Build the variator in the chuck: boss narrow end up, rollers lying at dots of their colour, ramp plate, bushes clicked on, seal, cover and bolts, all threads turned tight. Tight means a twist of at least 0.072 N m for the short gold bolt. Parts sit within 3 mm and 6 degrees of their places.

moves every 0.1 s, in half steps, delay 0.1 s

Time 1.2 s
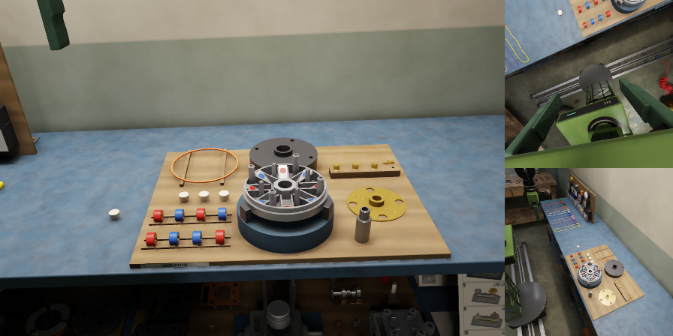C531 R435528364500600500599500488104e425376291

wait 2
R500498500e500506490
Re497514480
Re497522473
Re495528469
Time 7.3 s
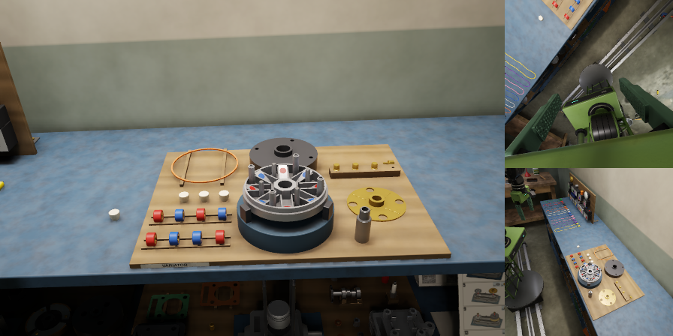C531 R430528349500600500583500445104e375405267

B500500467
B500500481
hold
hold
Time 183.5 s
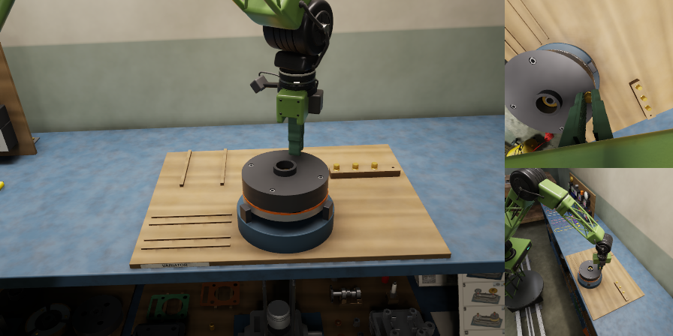C531 R516606436500600500538500592011e455476364

R500500500500582500500
R500500500500584500500
R500500500498584499500
R500500500498582499500
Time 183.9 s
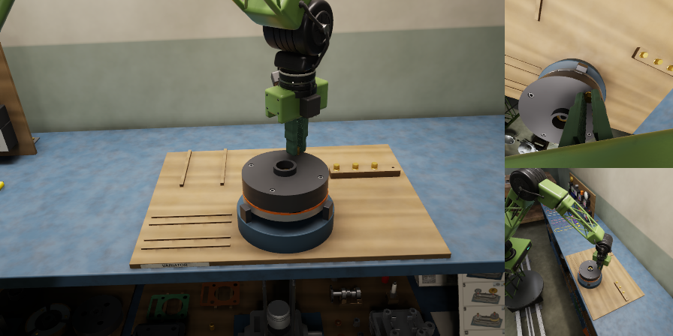C531 R516606436500600500585500553011e455476364

R500500500500582500500
R500500500500582500500
R500500500500582500500
R500500500500582500500
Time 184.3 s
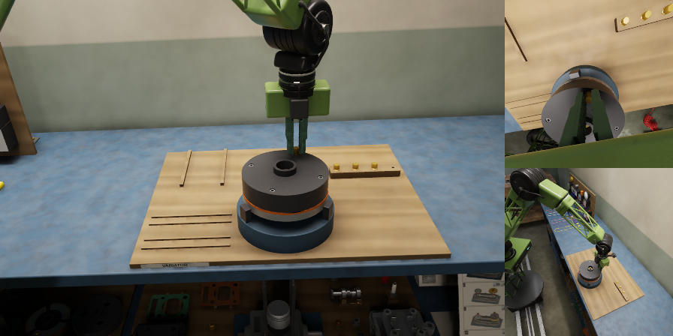C531 R516606436500600500600500495011e455476364

R500500500500584500500
R500500500500584500500
R500500500500582500500
R500500500500582500500
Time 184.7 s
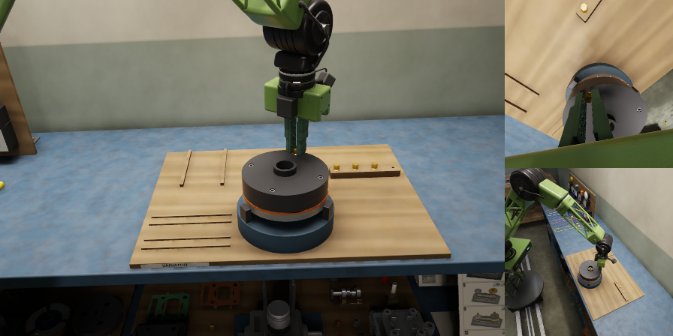C531 R516606436500600500578500438011e455476364

R500500500500582500500
R500500500500582500500
R500500500500582500500
R500500500500584500500
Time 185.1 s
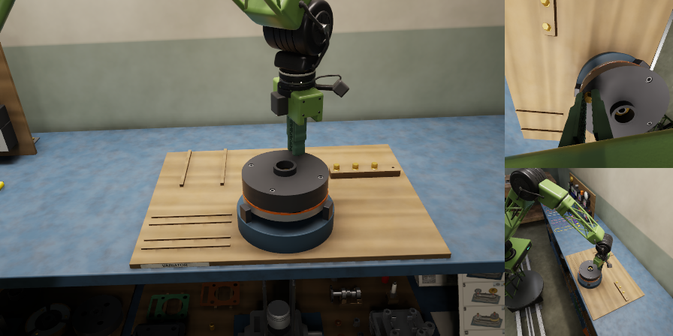C531 R516606436500600500521500402011e455476364

R500500500498584499500
R500500500498582499500
R500500500500582500500
R500500500500582500500
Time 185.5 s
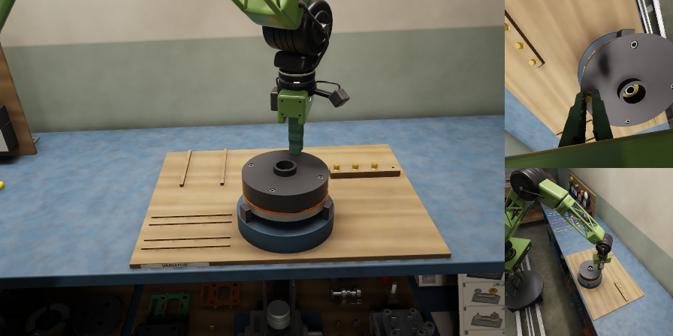C531 R516606436500600500467500406011e455476364

R500500500500582500500
R500500500501582498500
R500500500500584500500
R500500500500584500500
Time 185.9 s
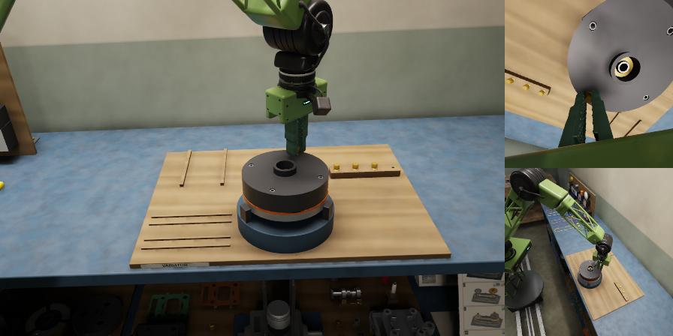C531 R516606436500600500419500442011e455476364

R500500500500582500500
R500500500500582500500
R500500500500582500500
R500500500500572500500
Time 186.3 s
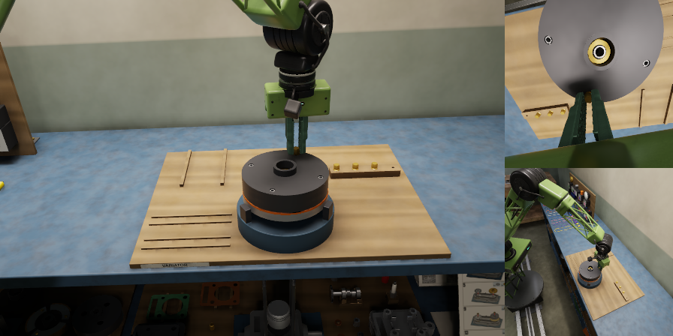C531 R516606436500600500400500500011e455476364

R500500500500560500508
R500500500500540500500
R500500500500518500500
R500500500500488500500
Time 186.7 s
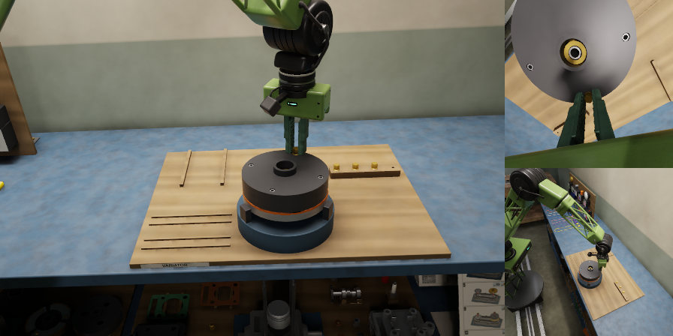C531 R516606436500600500409500543018e455476364

R500500500500462500500
R500500500500440500500
R500500500500424500500
R500500500500418500500
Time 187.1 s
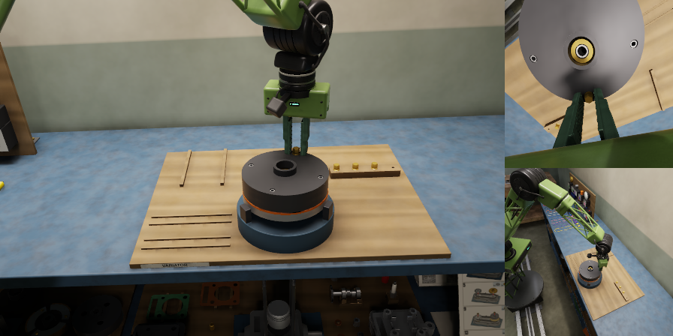C531 R516606436500600500402500520019e455476364

R500500500500418500500
R500500500500416500500
R500500500500416500500
R500500500500418500500
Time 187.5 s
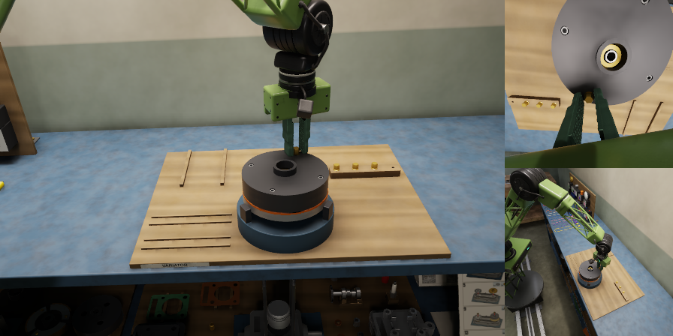C531 R516606436500600500408500460019e455476364

R500500500500418500500
R500500500500416500500
R500500500500416500500
R500500500500418500500
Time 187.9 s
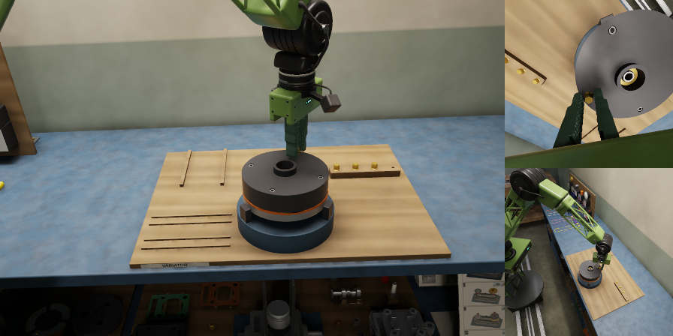C531 R516606436500600500449500414019e455476364

R500500500500418500500
R500500500500418500500
R500500500500416500500
R500500500500416500500
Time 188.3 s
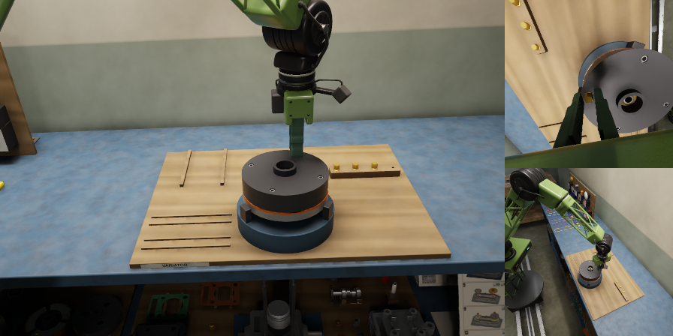C531 R516606436500600500508500400019e455476364

R500500500500418500500
R500500500500418500500
R500500500500416500500
R500500500500416500500
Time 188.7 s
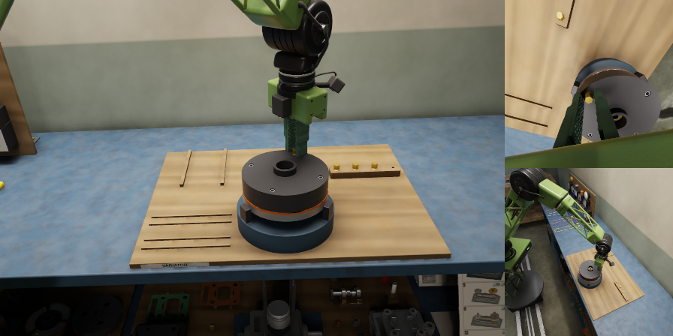C531 R516606436500600500564500423019e455476364

R500500500500418500500
R500500500500418500500
R500500500500416500500
R500500500500416500500
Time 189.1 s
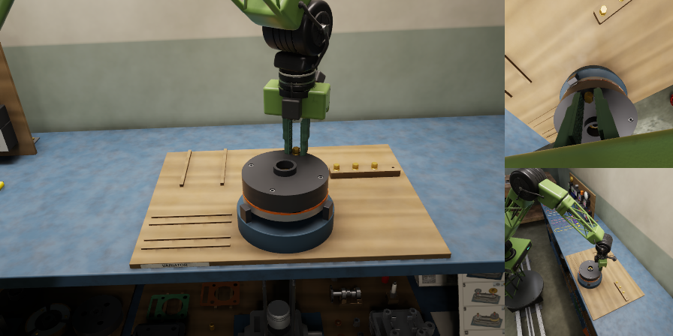C531 R516606436500600500597500475019e455476364

R500500500500418500500
R500500500500418500500
R500500500498418499500
R500500500498416499500
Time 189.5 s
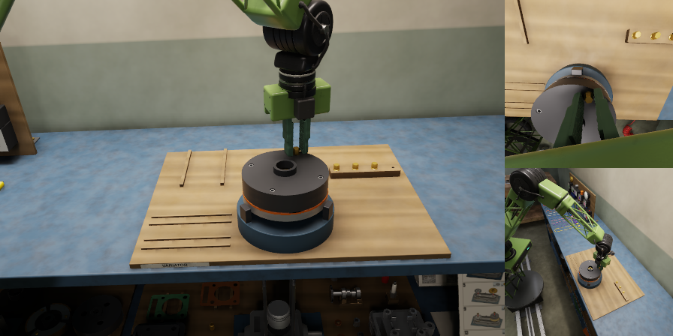C531 R516606436500600500593500536019e455476364

R500500500500416500500
R500500500500418500500
R500500500500418500500
R500500500500416500500
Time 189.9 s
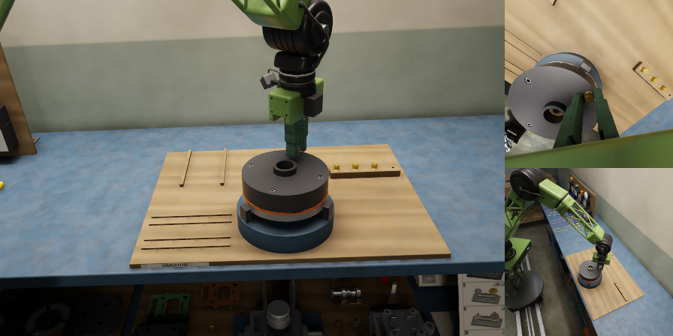C531 R516606436500600500549500587019e455476364

R500500500500424500500
R500500500500436500500
R500500500500458500500
R500500500500482500500
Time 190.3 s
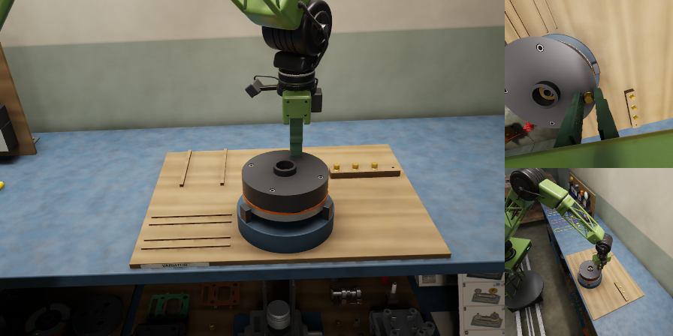C531 R516606436500600500502500600019e455476364

hold
R500500500
R500500500500500500488
R500500500500502500500
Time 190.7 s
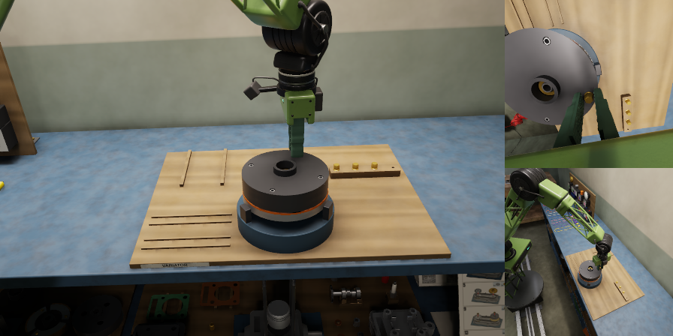C531 R516606436500600500494500600019e455476364

R500500500500506500500
R500498500500518500500
R500498500500534500500
R500498500500552500500
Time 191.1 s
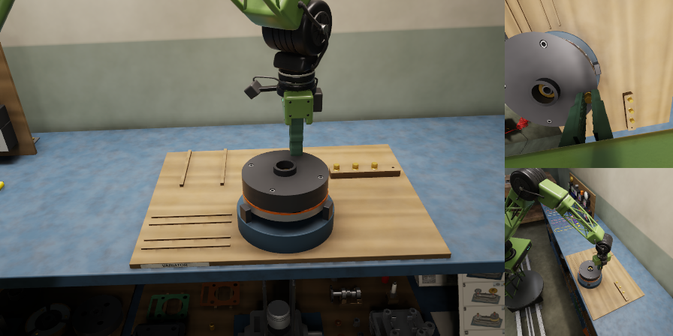C531 R516606436500600500504500600011e455476364

R500498500500570500500
R500498500500580500500
R500498500500582500500
R500498500500582500500
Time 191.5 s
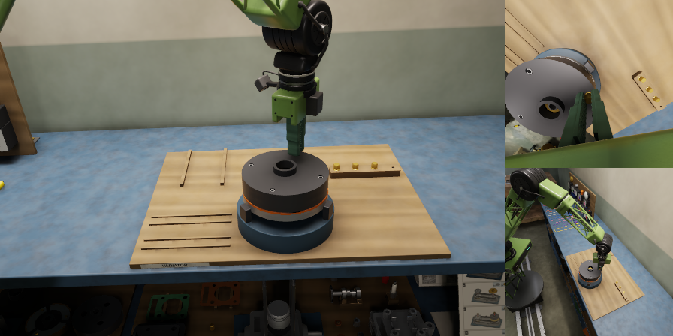C531 R516606436500600500553500585011e455476364

R500498500500582500500
R500498500500582500500
R500498500500582500500
R500498500500582500500
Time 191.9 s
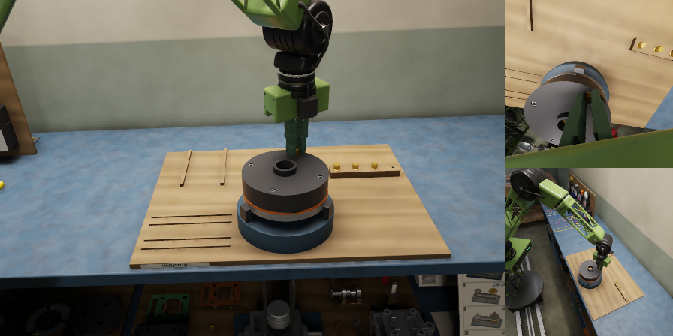C531 R516606436500600500592500539011e455476364

R500498500500582500500
R500498500500582500500
R500498500500582500500
R500498500500582500500
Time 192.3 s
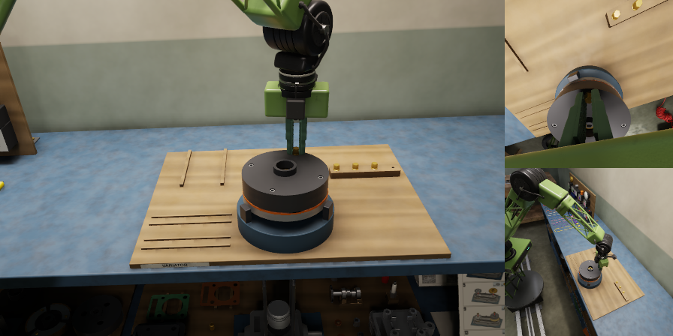C531 R516606436500600500598500479011e456476364

R500498500500582500500
R500498500500582500500
R500498500500582500500
R500498500500582500500
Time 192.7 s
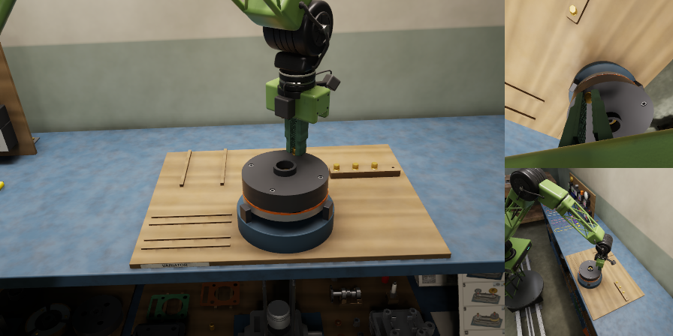C531 R516606436500600500562500421011e456476364

R500498500500584500500
R500498500500584500500
R500498500498582499500
R500498500498582499500
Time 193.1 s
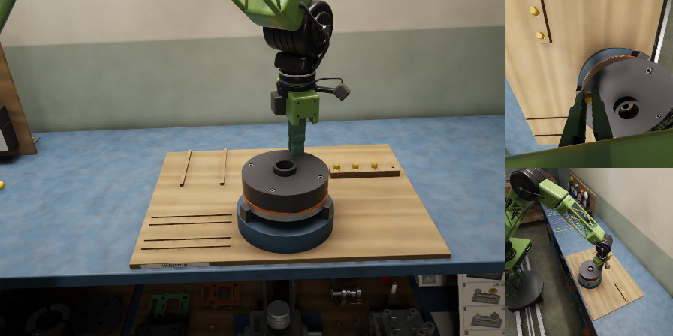C531 R516606436500600500512500401011e456476364

R500498500500582500500
R500498500500582500500
R500498500500582500500
R500498500501582498500
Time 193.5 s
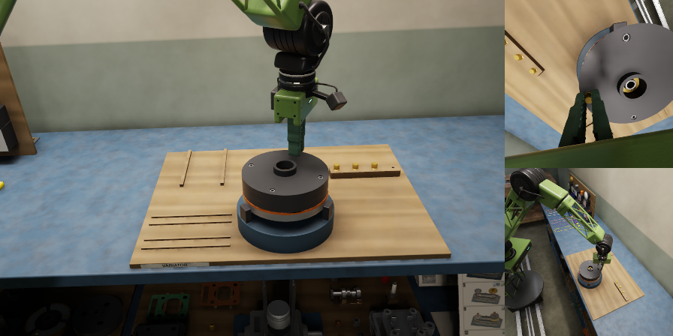C531 R516606436500600500453500412011e456476364

R500498500500582500500
R500498500500582500500
R500498500500582500500
R500498500500582500500
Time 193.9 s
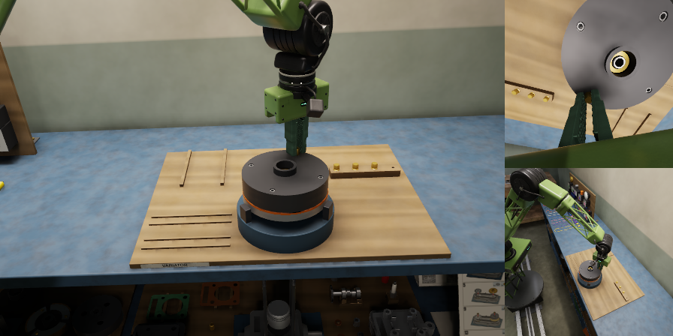C531 R516606436500600500411500455011e456476364

R500498500500582500500
R500498500500584500500
R500498500500578500504
R500500500500566500500
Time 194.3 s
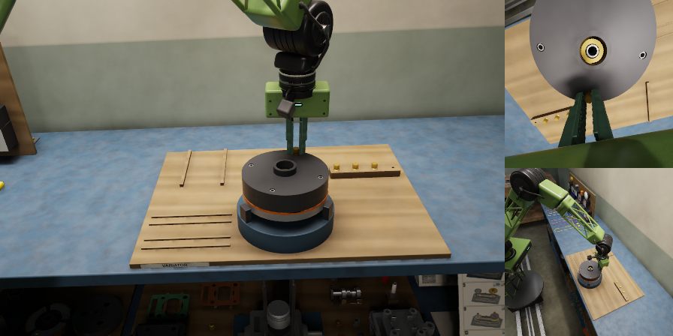C531 R516606436500600500402500520012e456476364

R500500500500548500500
R500500500498524499500
R500500500498508499500
R500500500500502500500
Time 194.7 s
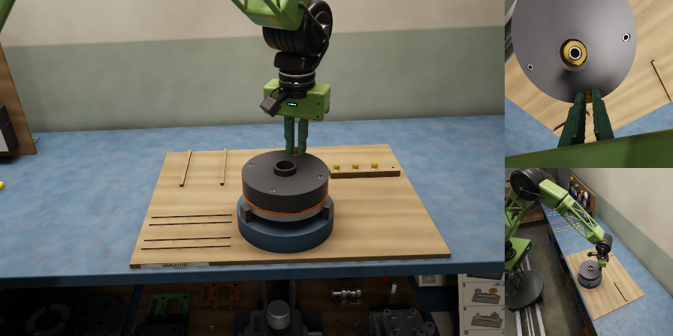C531 R516606436500600500409500541012e455476364

hold
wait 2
R500500500500500500510
hold
hold
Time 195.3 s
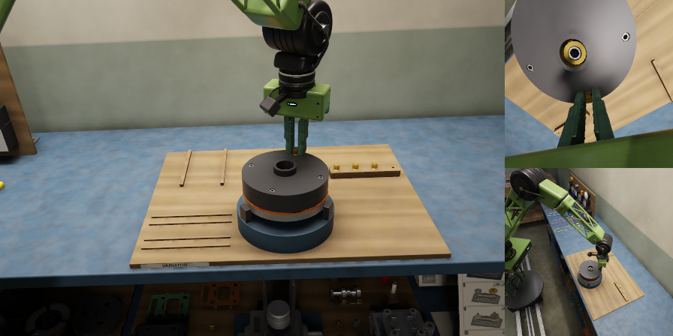C531 R516606436500600500409500541021e455476364

hold
R500492500
R500478500
R505468506500488500500
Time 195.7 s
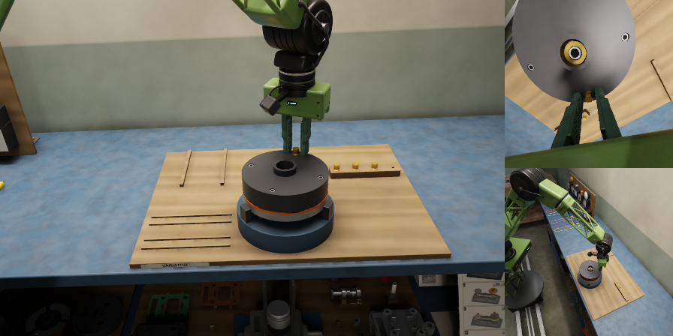C531 R516605436500600500409500541022e455476364

R516470516500466500500
R524484525500448500503
R531498529500438500503
R532508531500432500500
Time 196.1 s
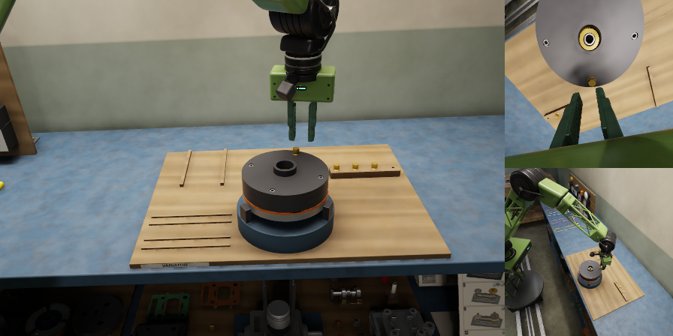C531 R519600440500600500401500514025e456476364

R529514528500430500500
R526514526500432500500
R526514526500432500500
R526518526500432500500
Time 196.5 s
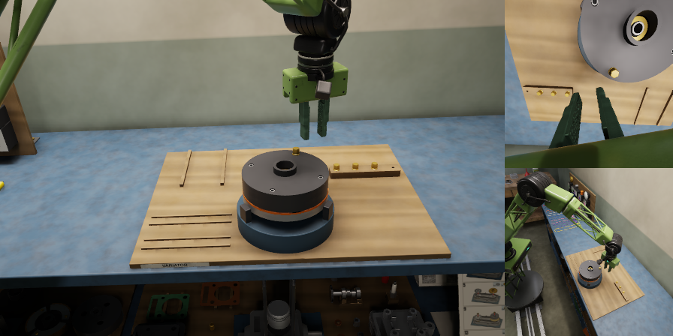C531 R526603447500600500409500458025e461483370

R523518524500430500500
R521520522500430500500
R523522524502432501500
R524520522502432501500
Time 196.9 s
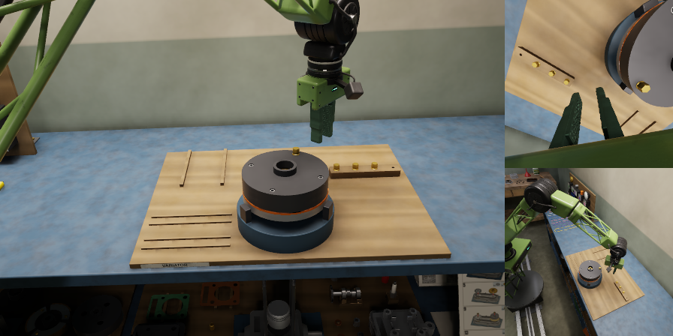C531 R531606451500600500437500422025e464488373

R522522521500432500500
R519524521500432500500
R520528520500430500500
R522530521501430498500
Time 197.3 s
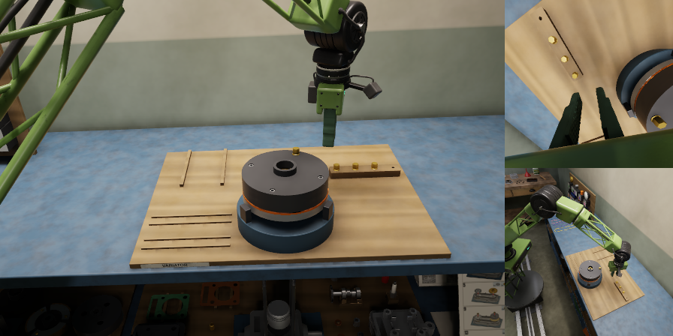C531 R535611456500600500483500401025e468494378

R520532520500432500500
R517536517500434500500
R515540513500440500500
R510538510500452500500
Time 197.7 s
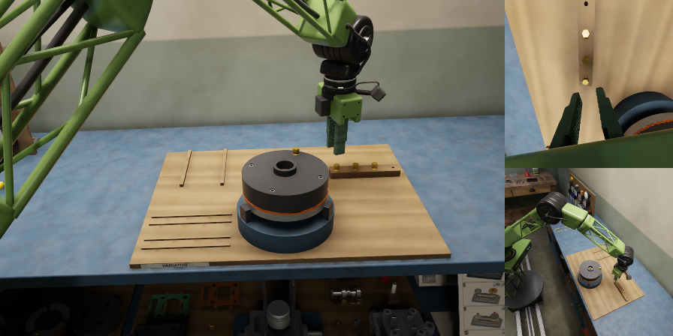C531 R539619460500600500533500405025e472501382

R505532506500472500500
R502520501501488498500
R500508500
hold
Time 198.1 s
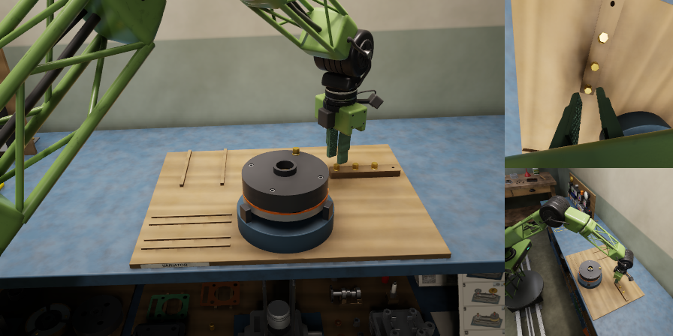C531 R540624461500600500550500413025e474505384

hold
R500512500500498500497
R499524502
R500530503
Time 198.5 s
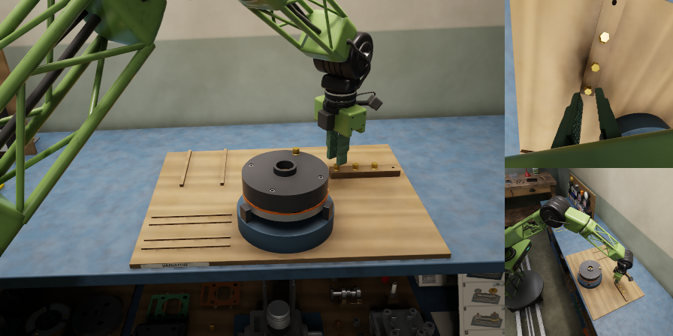C531 R540626461501600500550500414022e475505384

R499522502500498500500
R500514500
hold
R500502500
